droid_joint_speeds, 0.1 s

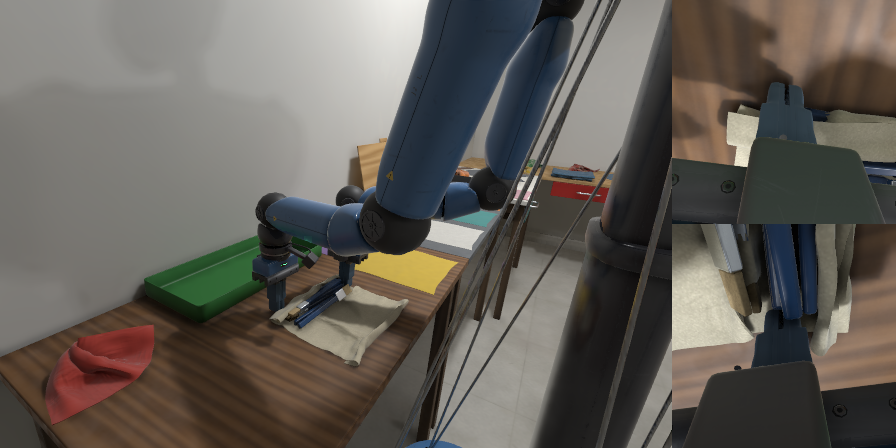R joints -20 0 86 -1 -86 -71, 412 -100 14, 1 -1 -100, 100 1 1, 2. L joints -16 10 75 0 -85 12, 475 102 21, -1 0 -100, -7 -100 0, 2. Torso joints 776. Base. Camera -2 626 456, 50 -80 -32, -84 -54 4

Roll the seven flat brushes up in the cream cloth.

[0.00, 0.00, 0.00, 0.00, 0.00, 0.00, 0.94, 0.00, 0.00, 0.00, 0.00, 0.00, 0.00, 0.94, 0.000, 0.000, 0.000, 0.00]
